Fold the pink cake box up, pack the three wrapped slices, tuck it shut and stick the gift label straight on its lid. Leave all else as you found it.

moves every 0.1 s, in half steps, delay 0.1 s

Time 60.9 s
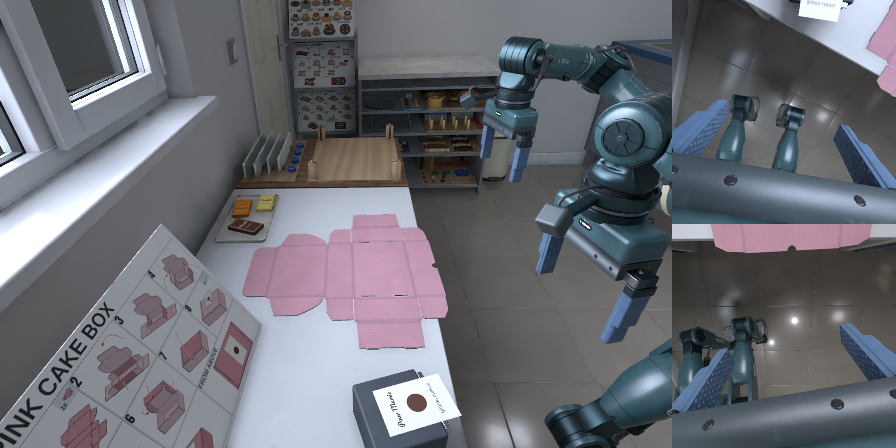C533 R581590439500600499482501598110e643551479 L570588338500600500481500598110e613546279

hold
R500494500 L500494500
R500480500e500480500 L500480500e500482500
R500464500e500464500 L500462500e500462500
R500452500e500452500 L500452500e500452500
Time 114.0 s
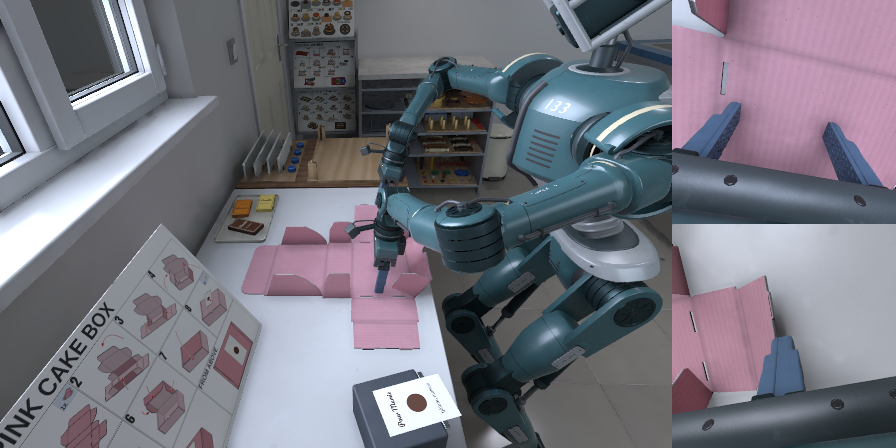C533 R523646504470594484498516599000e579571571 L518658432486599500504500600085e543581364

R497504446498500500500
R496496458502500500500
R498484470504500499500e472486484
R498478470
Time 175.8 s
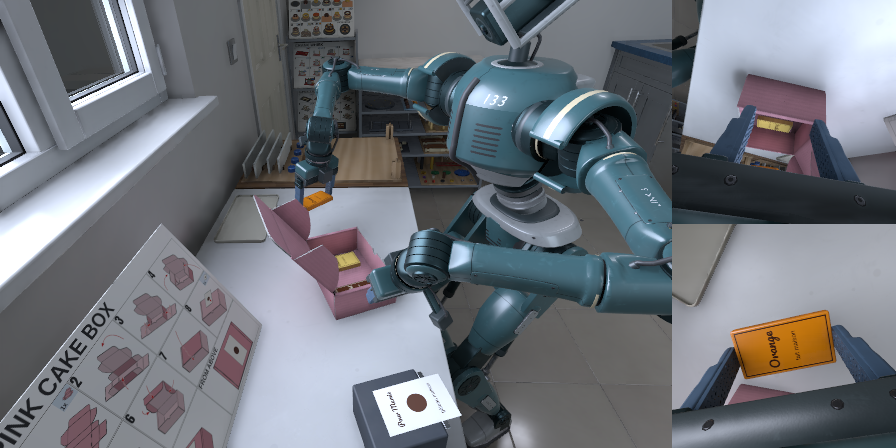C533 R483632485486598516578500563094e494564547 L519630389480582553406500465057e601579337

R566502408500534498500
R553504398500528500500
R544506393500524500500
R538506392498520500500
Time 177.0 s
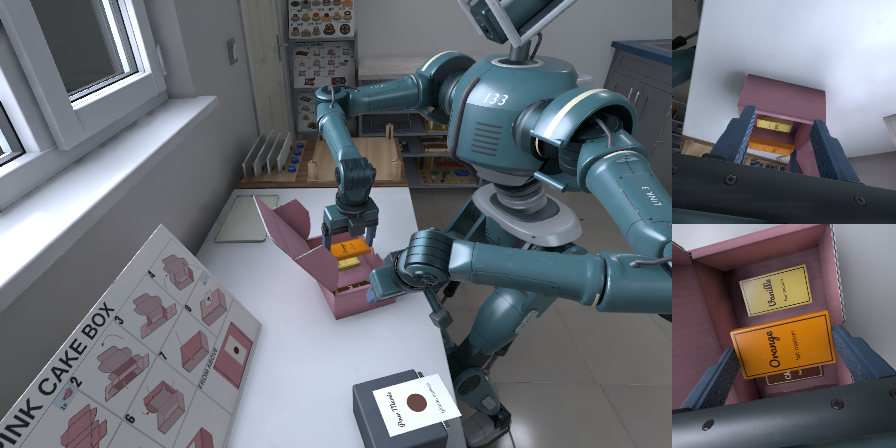C533 R501636435493598519594500535094e493571498 L519630389480582553406500465057e601579337

hold
R495516497
R491536495
R494556497
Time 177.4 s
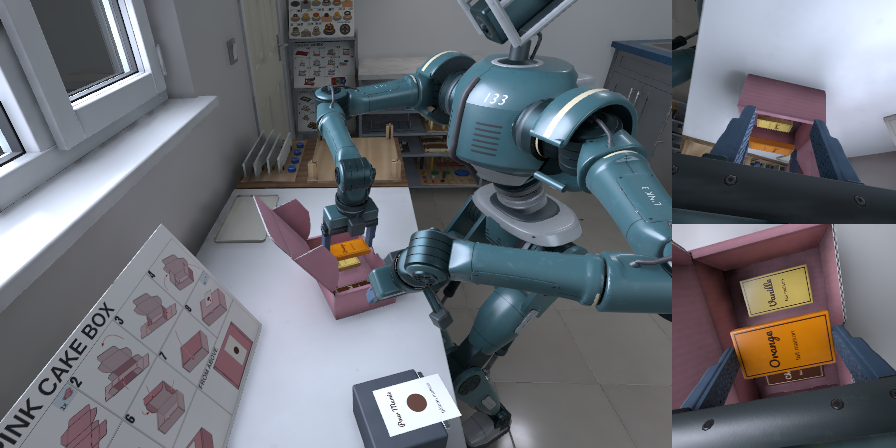C533 R500639435493598519594500535094e493573497 L519630389480582553406500465057e601579337

R496566499
R500564500
R500550500
R502534500
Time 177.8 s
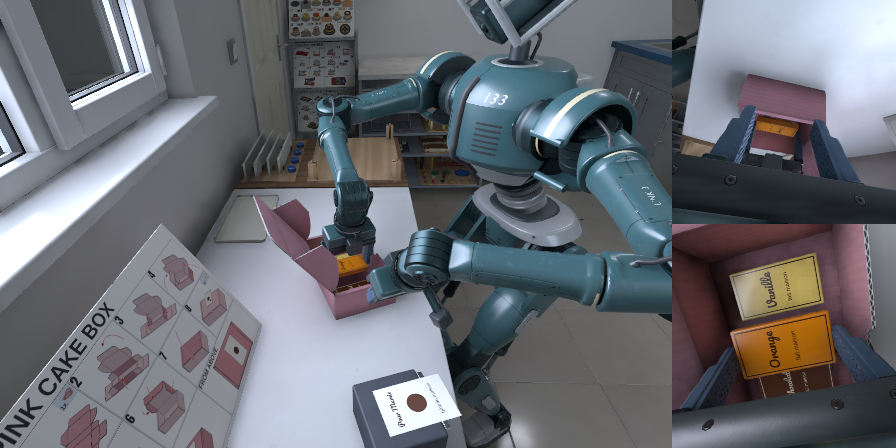C533 R500651434493598519594500535094e495579496 L519630389480582553406500465057e601579337

R500522500
R500516500
R500510500
R500506500
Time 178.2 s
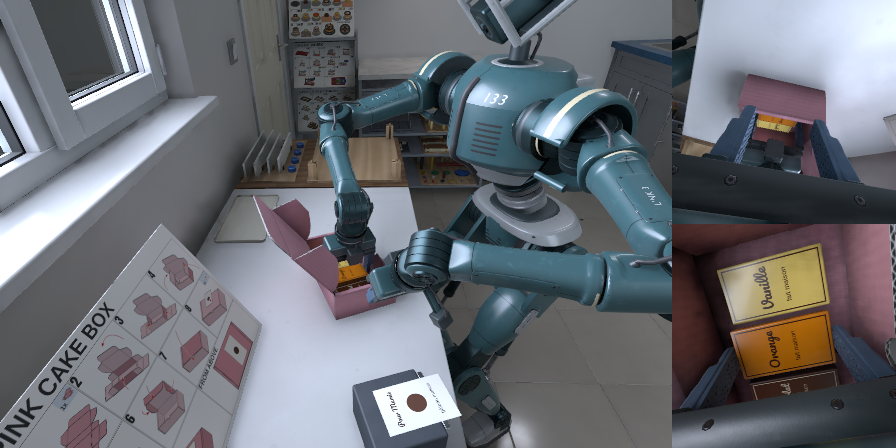C533 R500656434493598519594500535094e495581495 L519630389480582553406500465057e601579337

hold
hold
R500500500500500500510
R500500500500500502505
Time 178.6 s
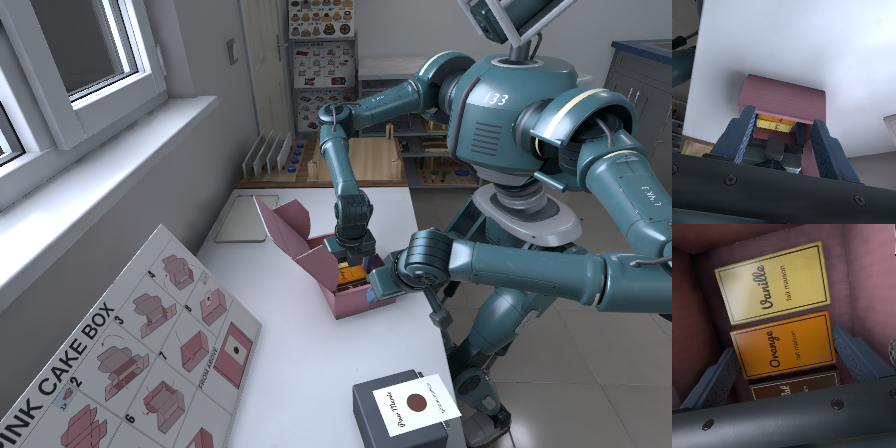C533 R500656434493598519594500535098e495582495 L519630389480582553406500465057e601579337

hold
R500500500500500500500
R500486500
R500464500
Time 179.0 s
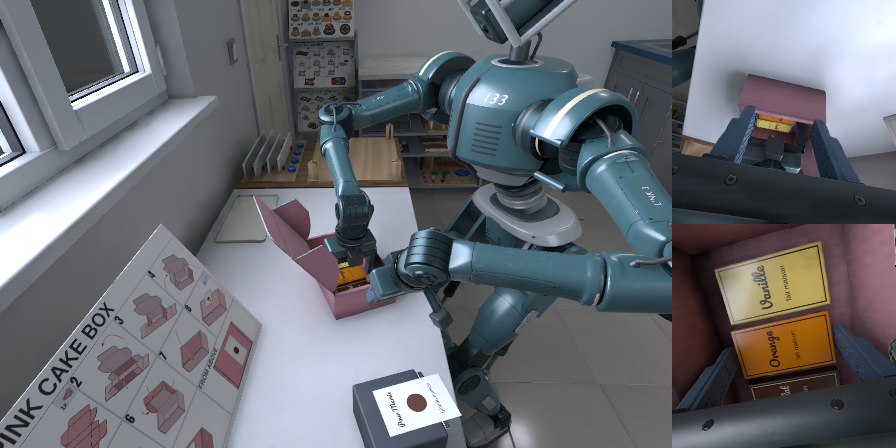C533 R500656434493598520594500535099e495581495 L519630389480582553406500465057e601579337

R500436500
R500414500
R498402498
R494398497498500502500
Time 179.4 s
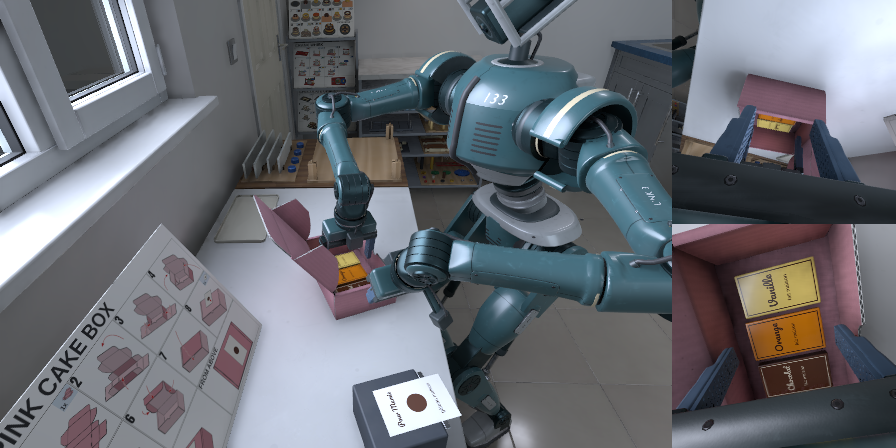C533 R500642434493598519594500535099e494575497 L519630389480582553406500465057e601579337

R485400494494500503500
R474404489489500506500e496444517
R464408485485498508500e498446516
R453412480481498511500
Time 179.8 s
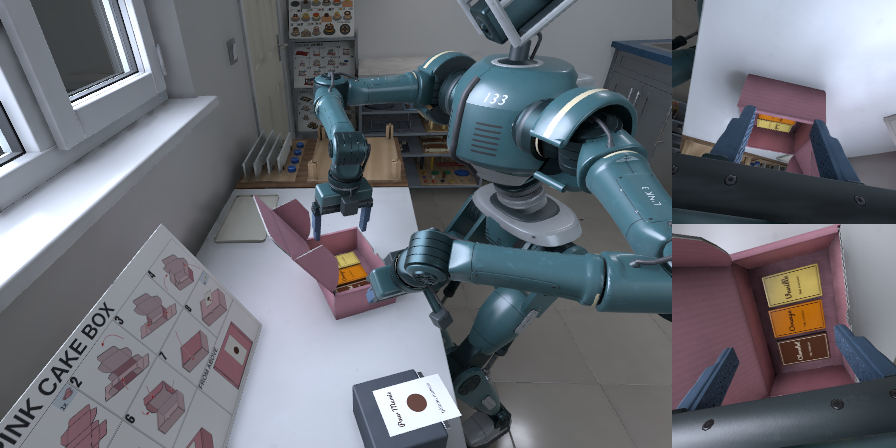C533 R495619432488599512593507536099e493561500 L519630389480582554406500465057e601579337

R447414479479498511500
R444414477477498511500
R449422479479498511500
R457436484483498510500
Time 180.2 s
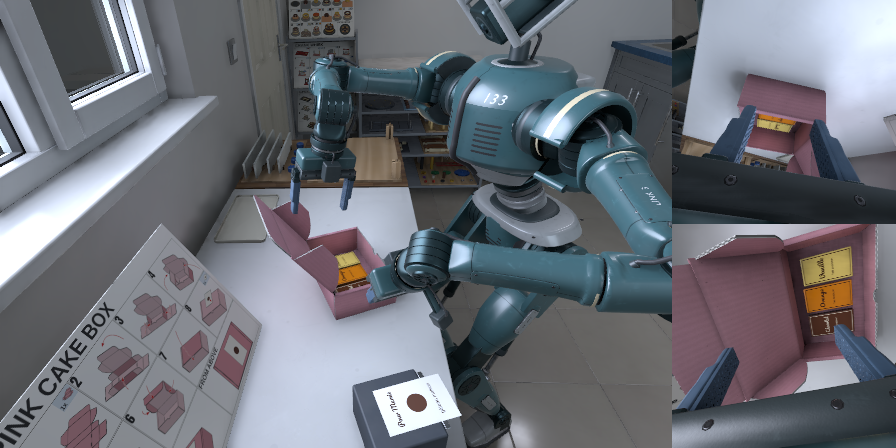C533 R484601428481598496592519535099e493553505 L519630389480582553406500465057e601579337

R472456490489500508500
R487480496
R498496498
hold
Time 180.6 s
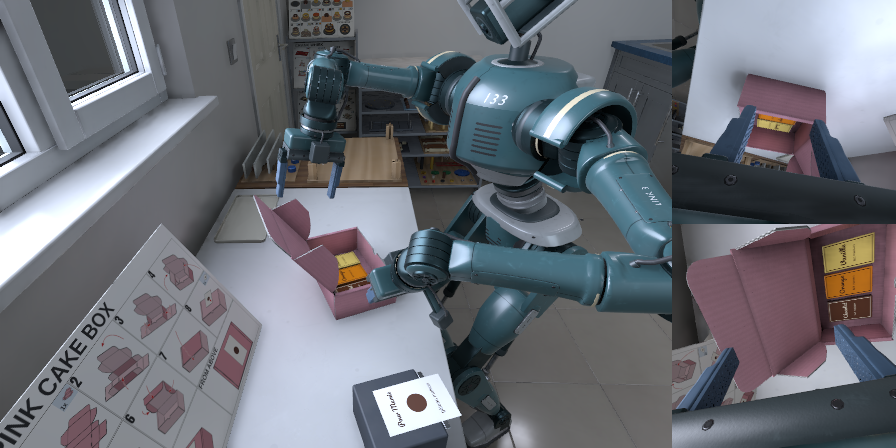C533 R480595426477597492591524534099e493551506 L519630389480582553406500465057e601579337

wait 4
R502502500
hold
hold
hold
R483500494499500504460 L491508521
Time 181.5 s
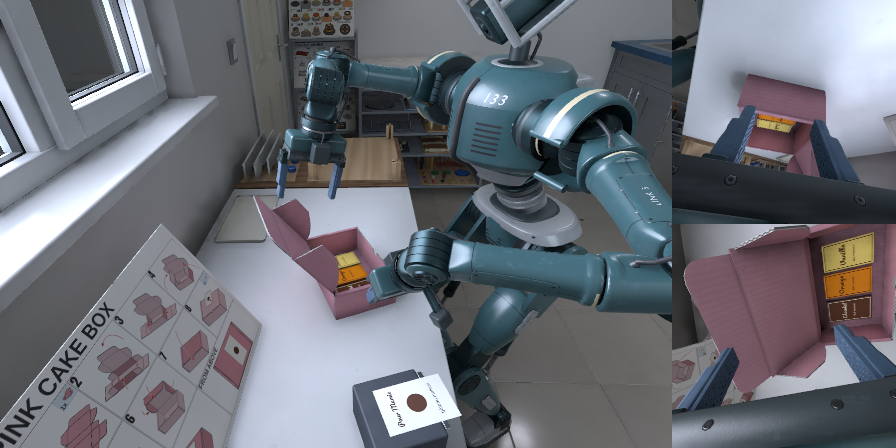C533 R481596426477597492591524534099e493551506 L519630389480582553406500465057e601579337

R466498487497500506460 L482516545
R451500480497500508460 L473524566
R442500478495500511460 L468528573
R438502476496500513460 L474530562
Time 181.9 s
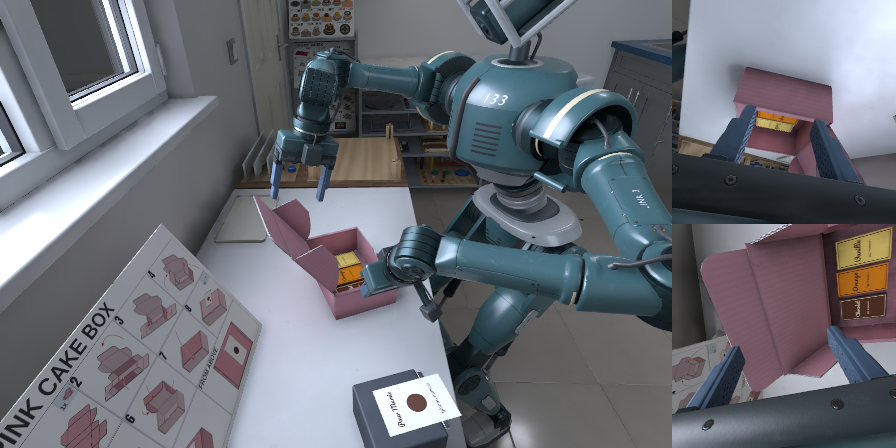C533 R475596424474596490590528534081e493552504 L515633396480582553406500465057e595582338

R440506478496498513468 L483532541
R453518482497498510500 L493528519
R468530486497500506500 L497524506
R485524494 L498520502
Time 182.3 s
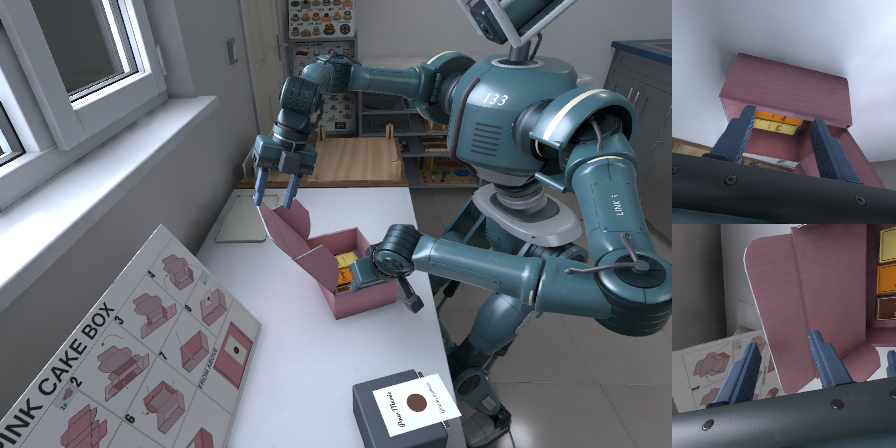C533 R463597419466593488587536533045e494553500 L511639406480582553406500465057e587586340

R494508499 L500520502
R500500500 L500522502
L502526498
L502528498
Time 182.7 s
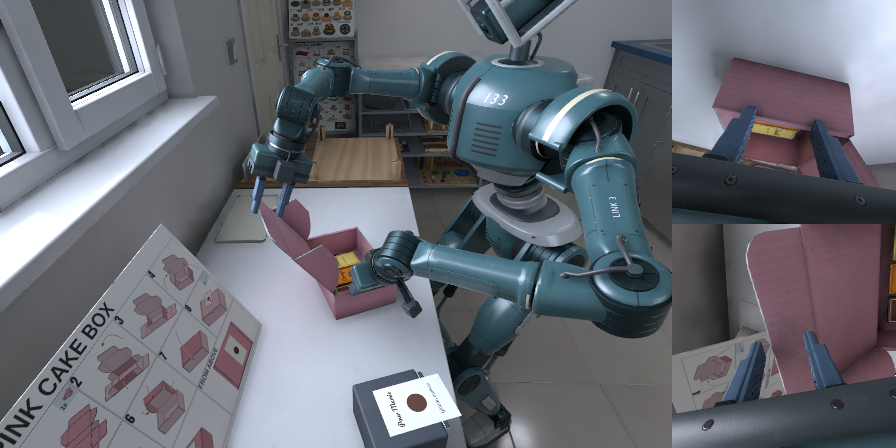C533 R461600419465593487587537533040e494555500 L511642407479581554406500465056e587588341

hold
hold
hold
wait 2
R496500499
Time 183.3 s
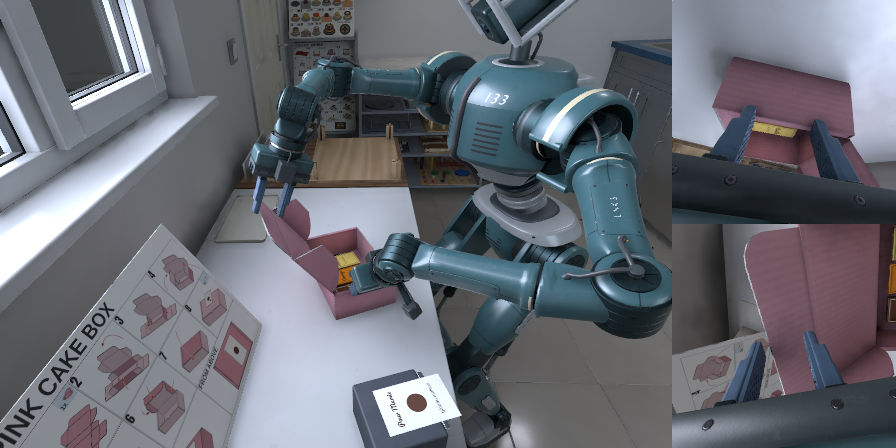C533 R461600419465593487587537533040e494555500 L511642407479581555406500465056e587588341

R494500497
R494502497
hold
hold
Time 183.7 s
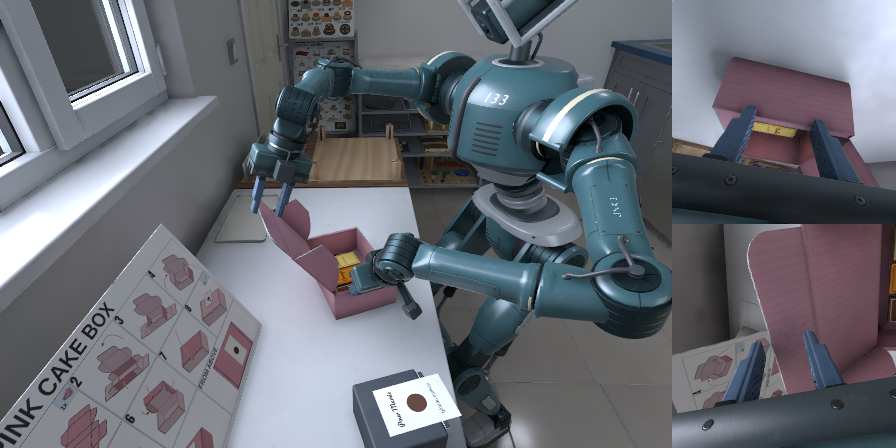C533 R461600419465593487587537533040e494555499 L511642407479581555406500465056e587588341

hold
R494522497
R489542495
R494542497
R498526498498500502500
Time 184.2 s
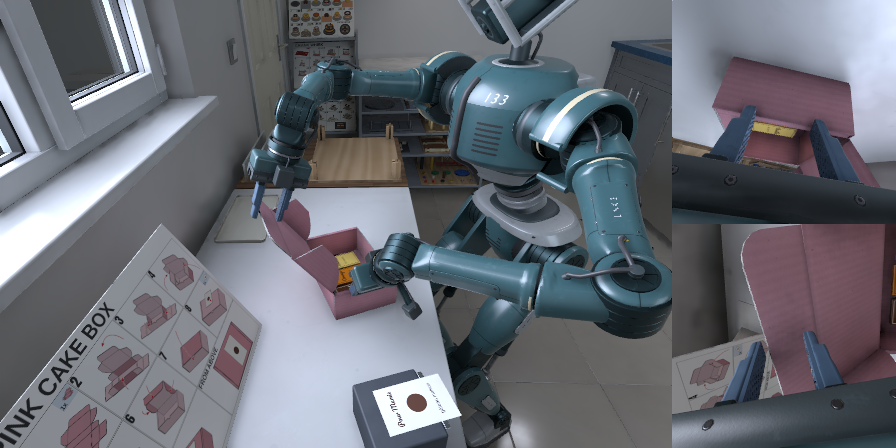C533 R460604418465593487587537533040e493557499 L511642407479581555406500465056e587588341

R498512500493500519500
R498506498487500538500
R498506498482500549500
R500508498480498549500
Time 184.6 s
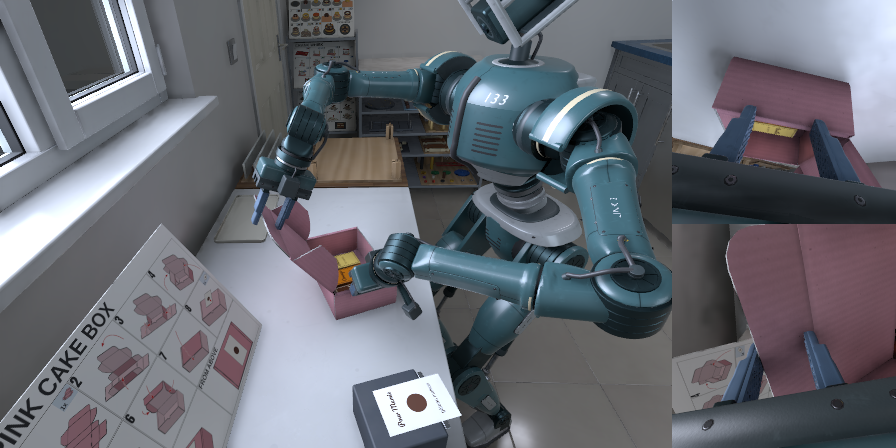C533 R459607418449584481578555529042e492558504 L511642407479581555406500465057e587588341

R502512500482498549500
R506514501484498545500
R525514507488498530500
R547516516494500513500
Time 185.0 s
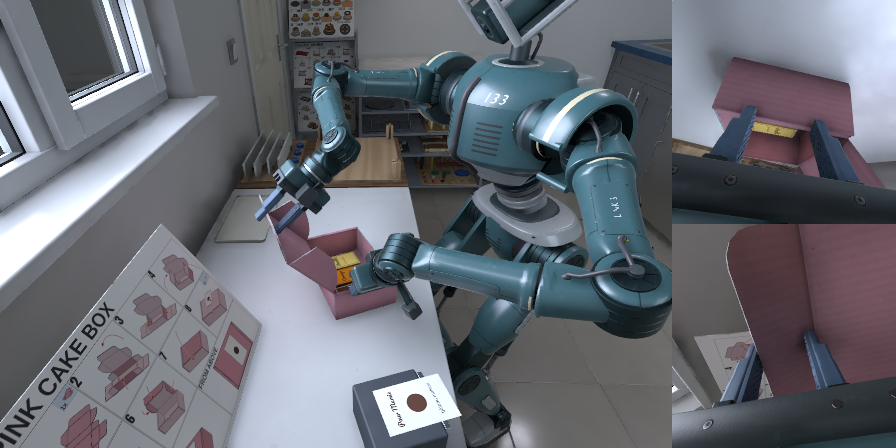C533 R460607418426561472557579522042e491559507 L511642406479581555406500465057e587588341

R559524520500500500500
R555528519503500494500
R549532516505498489500
R536524513506500485500
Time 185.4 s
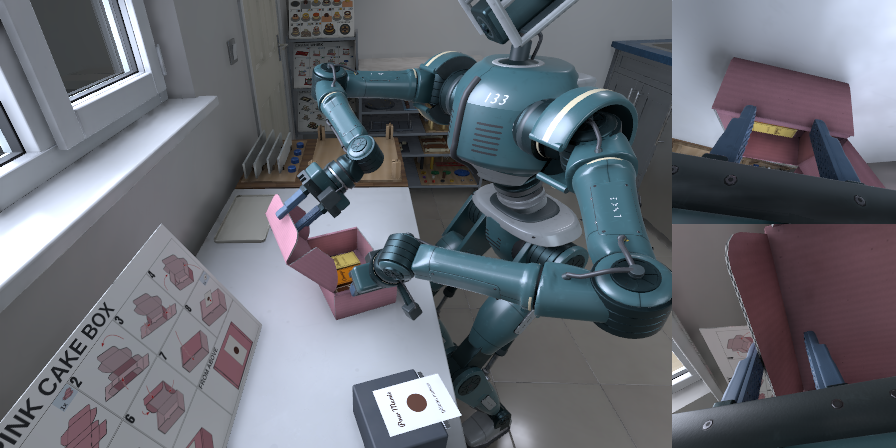C533 R470610422423556471553583519041e491560508 L511642406479581555406500465057e587588341

R510482503511500474500
R487438496514500468500
R485444494511500474500e505456507
R494478497
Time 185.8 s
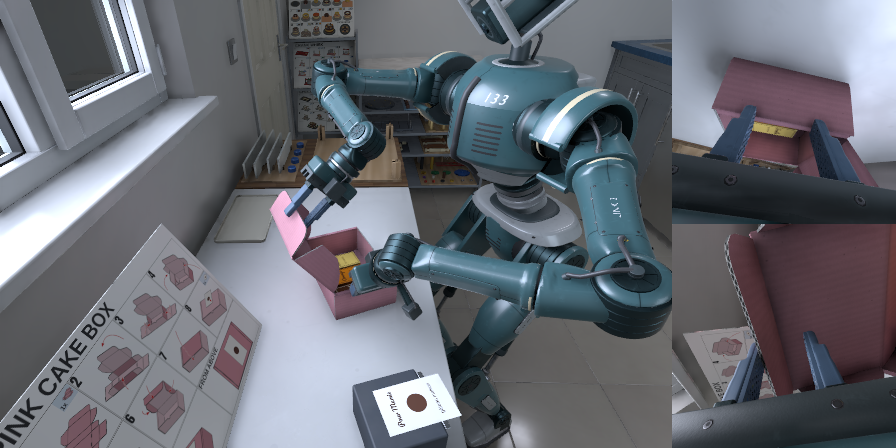C533 R473604423434571475567570525041e492555509 L511642406479581555406500465057e587588341

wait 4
R498504498
hold
hold
R485456496508502483500
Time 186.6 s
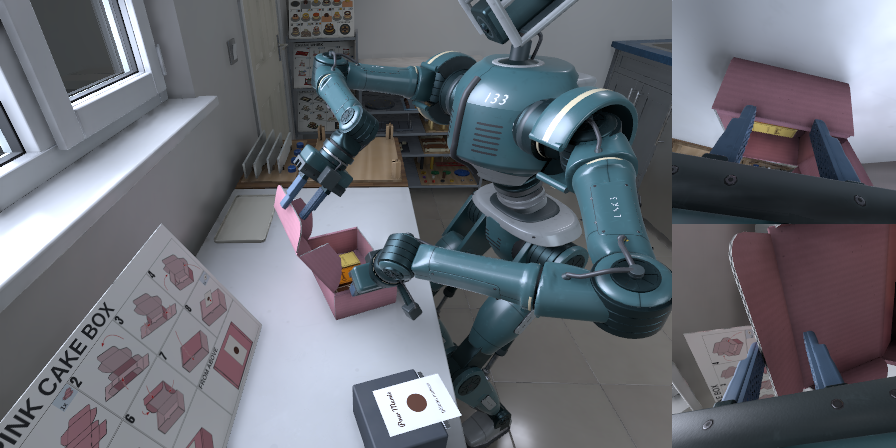C533 R473603423436573476568568526041e492554509 L511642406479581555406500465057e587588341

R469414492513502466500
R440430478513502462500
R419486469512500466500
R428536474509500477500
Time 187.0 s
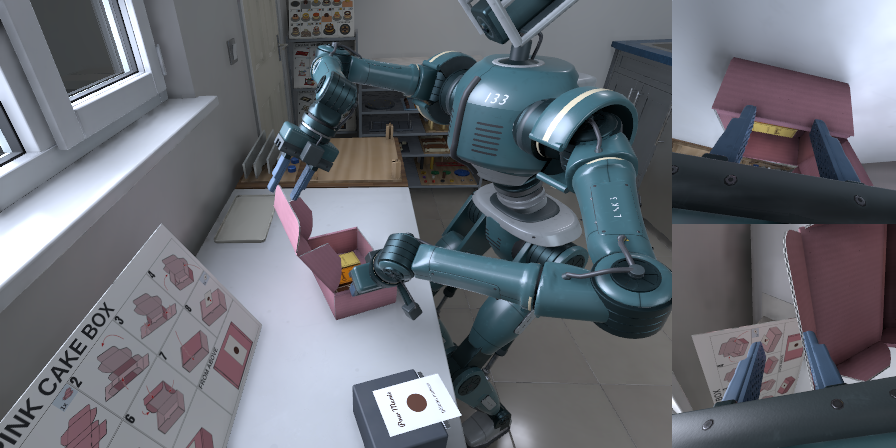C533 R465591420453587483581550530040e494550502 L511642406479581555406500465057e587588341

R462564487505500489500
R532554512
R598522535498500500500
R621506544498500500500
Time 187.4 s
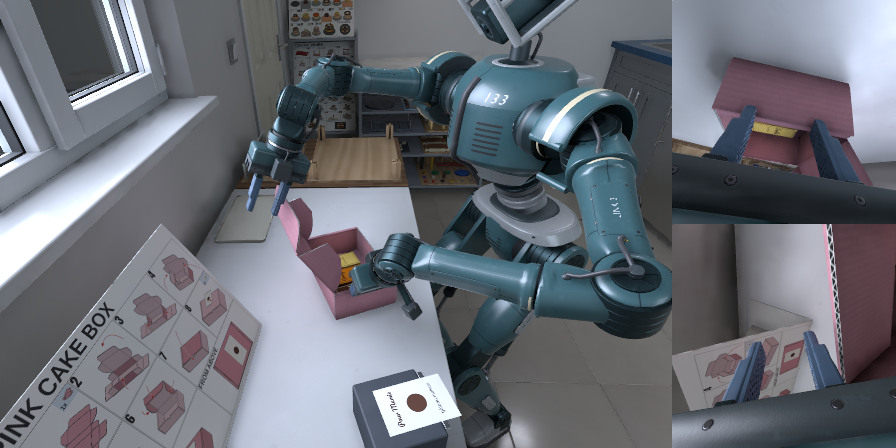C533 R461600419460591486585542531040e493554501 L511642406479581555406500465057e587588341

R608516540
R593534534
R587548530
R576560526
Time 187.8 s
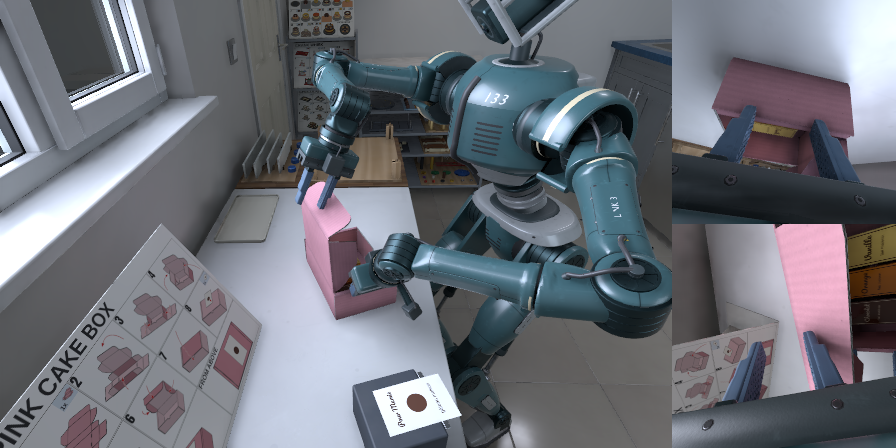C533 R486603428459590485585543531040e492553510 L511642406479581555406500465057e587588341

R567566521
R557568518500500498500
R546572514
R536574509
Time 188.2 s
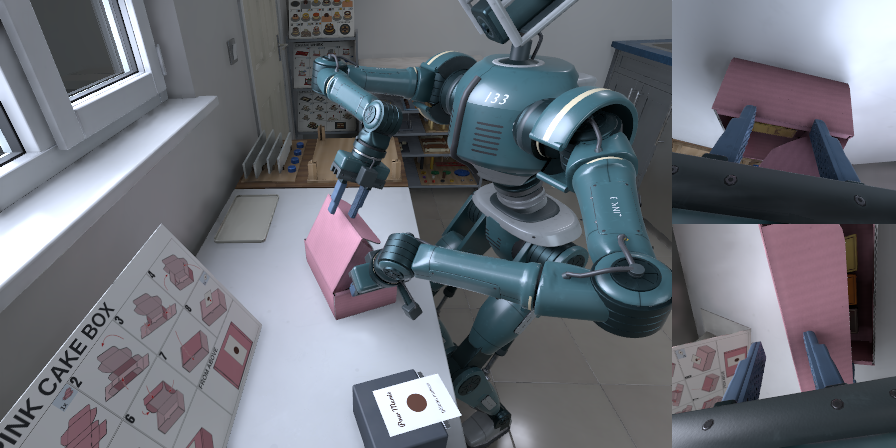C533 R499612433460590486585543531041e491557510 L511642406479581555406500465057e587588341

R525570505
R514564502
R508556499
R504548497
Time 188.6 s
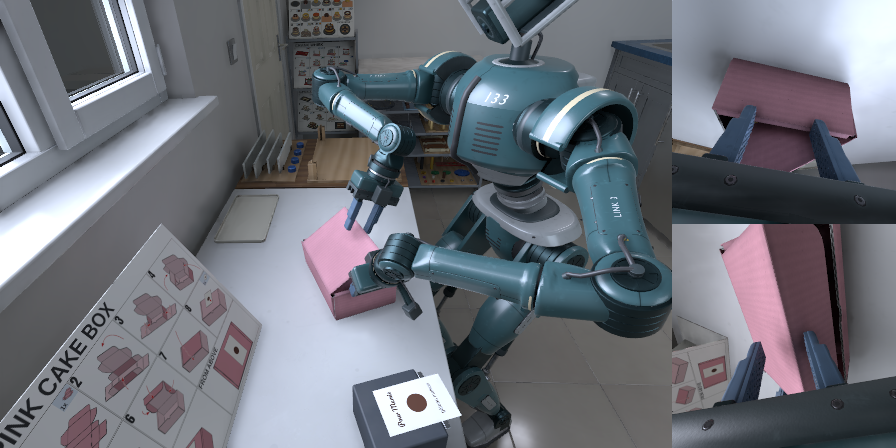C533 R507626436461591486585541532041e491565508 L511642406478581555407499464057e587588341

R501542496
R501538496
R503534495
R516528500
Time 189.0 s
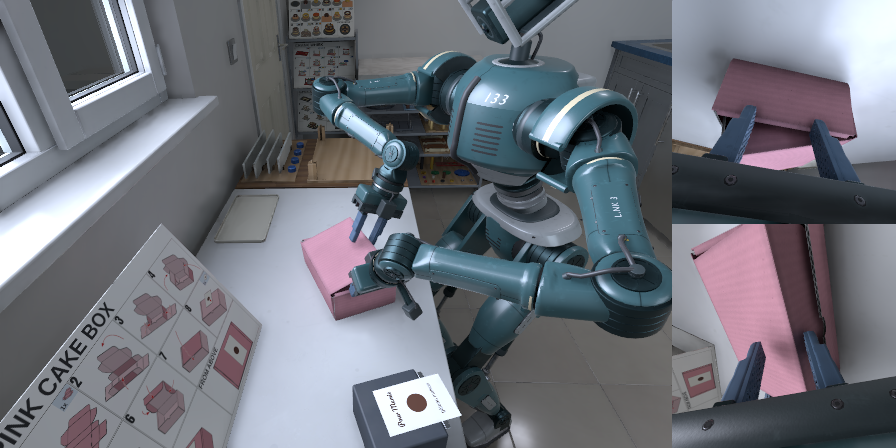C533 R509634437461591486585541532041e491569506 L511642406478581554407499464057e587588341

R531522508
R532526512
R521532507
R508538503e503516492
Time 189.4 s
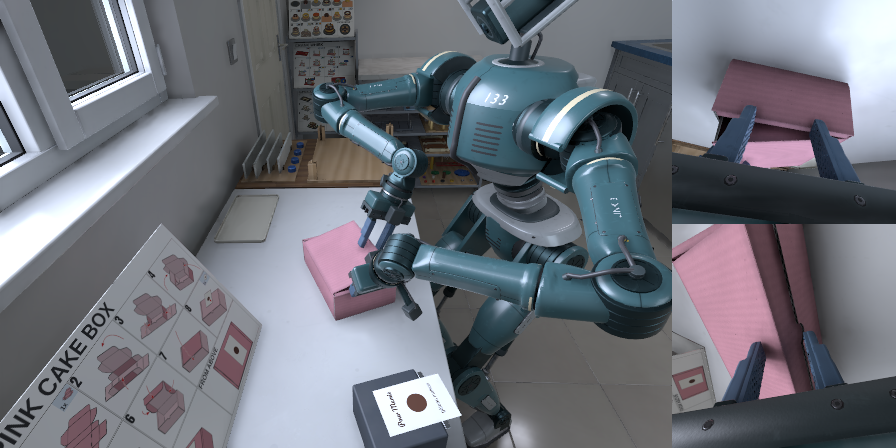C533 R515639439460590486585543531041e492573504 L511642406478581555407499464056e587588341

R502534500
R500524500
hold
hold
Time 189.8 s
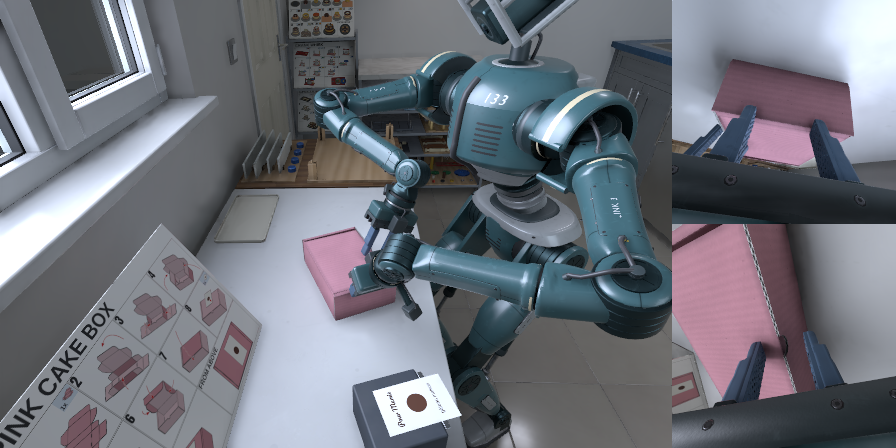C533 R515645439459590485585543530041e492575503 L511642406478581554407499464056e587588341

R498480500502498498500 L507502495497500496478
R496452503502496498500 L512476484
R487426506499496496500 L516444470492496501500
R473418512499496492500 L522426453485494508500
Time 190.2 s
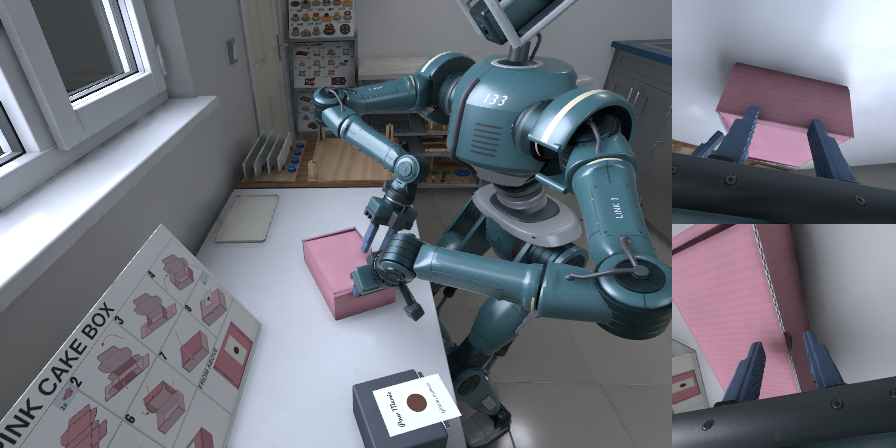C533 R515638439461591485585542532040e491570506 L512639404479582554407500464043e590585339

R448438521498496484500 L535444435476492513500
R425466528497496478500 L547470419467490521500
R414486532494496475500 L555488412459488526500
R412492532494496473500 L556496410455488526500
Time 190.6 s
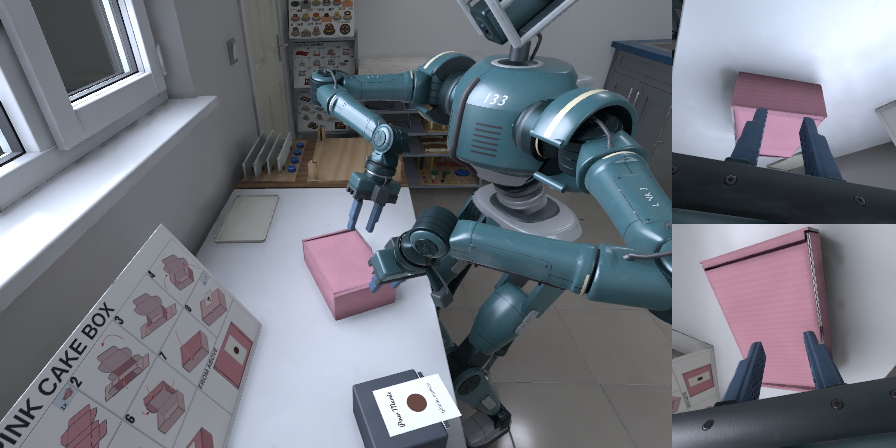C533 R503627444473595482588532534040e490565525 L520629389465587535411481460034e608576336

R412498534496498472500 L558502407455488526500
R412498534496498472500 L556502408455488526500
R412496534496496472500 L556498408455488526500
R414496534496496472500 L558496409455488526500
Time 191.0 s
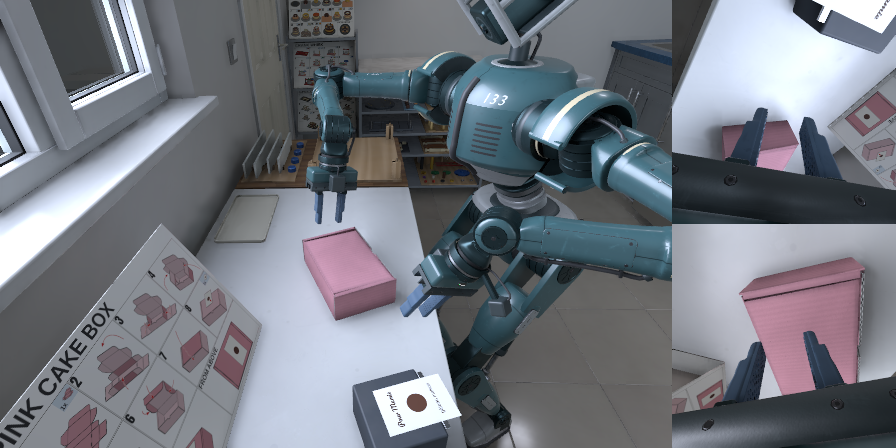C533 R485626451493597478593514535040e492567539 L532629370447584502421451463034e631568339

R425496528497498476500 L560496407455488528500e597458543
R442498522498498482500 L555494414457488526500
R467498513 L540494438468492520500
L525496462479496511500e537498523
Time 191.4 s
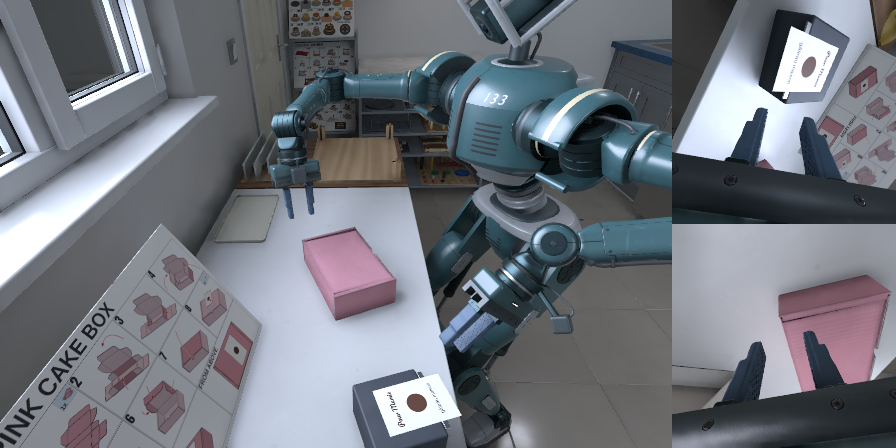C533 R471625456510597476593500537040e492569540 L544627352433569473435428476034e648561348

L516496472485496506500e535528521
L516496472487496506500
R500500500500500500500 L513498478491498505500
L507500489494500503500
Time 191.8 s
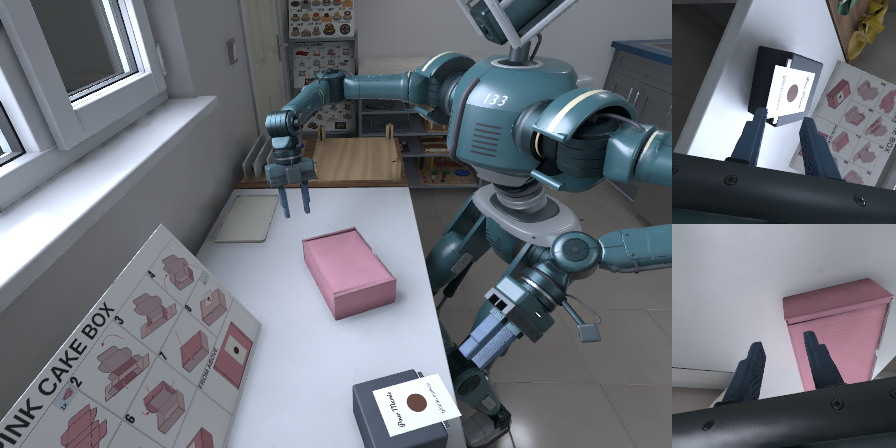C533 R470625456509597476593500537040e492569540 L548626347430563465440423482034e654565351

L500500498498500502500e516538516
hold
hold
hold
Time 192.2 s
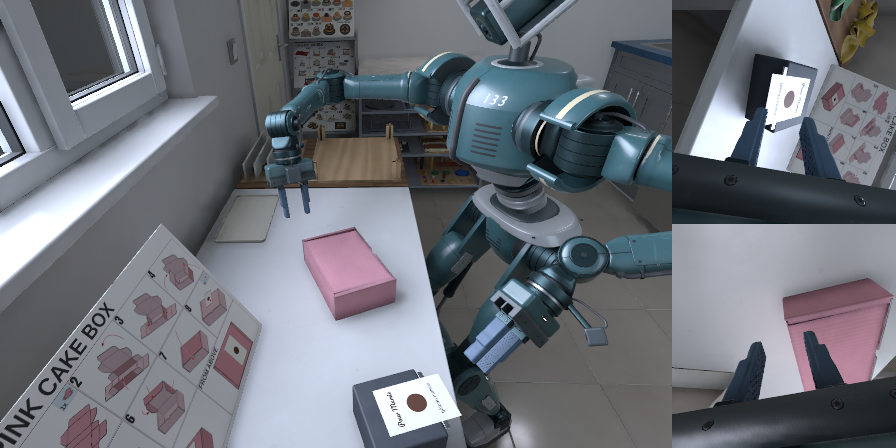C533 R470625457510597476593500537040e492570540 L548626346429561464441421483034e658571355

hold
hold
R500498500
R502498500
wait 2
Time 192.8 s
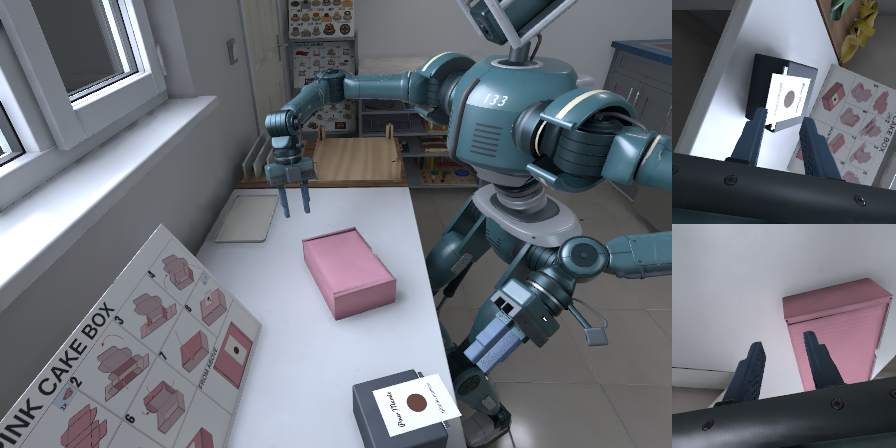C533 R470624457510597476593500537040e492569540 L548627346429561464441421483034e658571355

hold
L489518495504506501500
L475536491509514505500
L462548489513518506500
